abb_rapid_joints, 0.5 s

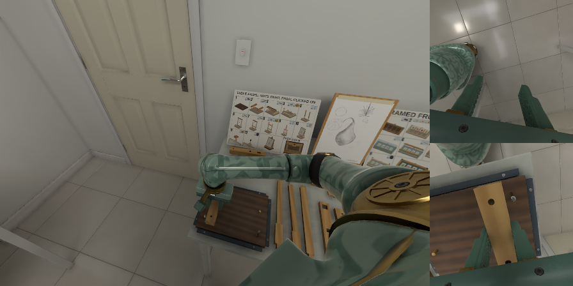R joints 38 46 -58 112 87 -111 142, 376 -226 87, 0 0 -100, 77 63 -1, 29. L joints 63 85 -61 122 121 -109 -8, 353 401 270, -1 0 -100, 98 18 -1, 54. Torso joints 371. Base. Head -35 42. Camera 122 -48 665, 61 -43 -67, -57 -82 0
T_ROB_R: MoveAbsJ [37.9,45.8,-58.2,112.2,86.7,-110.7,141.7], vmax, fine, tool0;
T_ROB_R: g_MoveTo 29.1;
T_ROB_L: MoveAbsJ [63.2,84.7,-60.8,122.1,121.4,-108.8,-8.1], vmax, fine, tool0;
T_ROB_L: g_MoveTo 54.2;
Set_torso [371.5];
Set_base [0.0,0.0,0.0];
Set_head [-34.9,42.0];

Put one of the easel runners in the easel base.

T_ROB_R: MoveAbsJ [40.5,42.3,-57.9,106.2,87.5,-110.7,139.1], vmax, fine, tool0;
T_ROB_R: g_MoveTo 0.0;
T_ROB_L: MoveAbsJ [63.2,84.7,-60.8,121.9,121.4,-108.7,-8.3], vmax, fine, tool0;
Set_base [0.0,0.1,0.0];
